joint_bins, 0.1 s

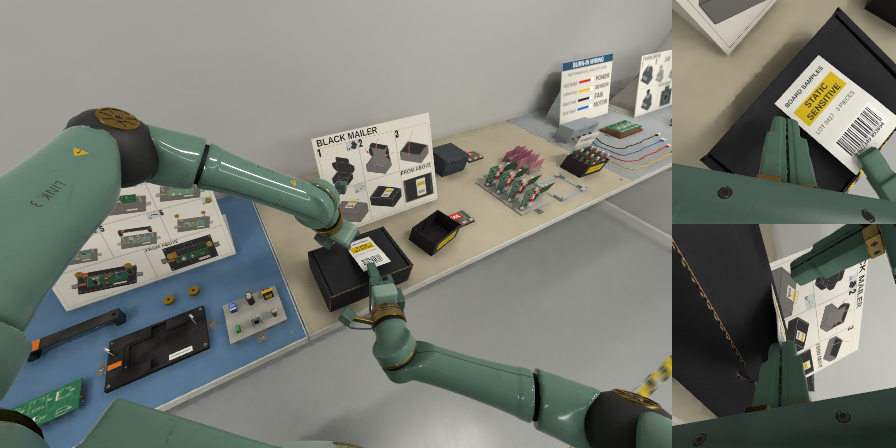R joints 41 19 -92 90 -31 -68 29, 489 17 100, 93 34 -16, 14 10 99, 0. L joints 94 24 -123 90 79 -47 71, 539 101 122, 38 -18 -91, -40 -92 1, 0. Torso joints 445. Base. Camera 112 19 634, 68 16 -72, 23 -97 0

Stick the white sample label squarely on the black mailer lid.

128 128 128 128 128 128 128 0 123 118 131 111 136 128 118 12 128 128 128 128
